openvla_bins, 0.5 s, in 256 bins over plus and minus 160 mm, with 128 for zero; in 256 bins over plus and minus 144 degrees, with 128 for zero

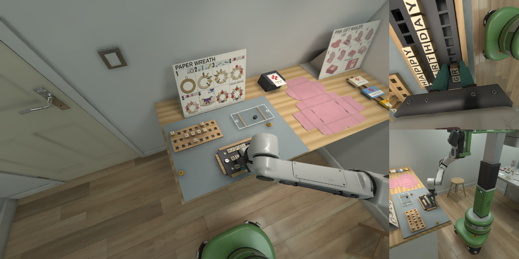R 223 163 609, 1 48 88, 34 82 -45, 28. Base. Head -20 61. Camera 670, 0 -49 -87

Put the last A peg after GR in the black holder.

88 96 112 128 128 128 76 128 128 128 128 128
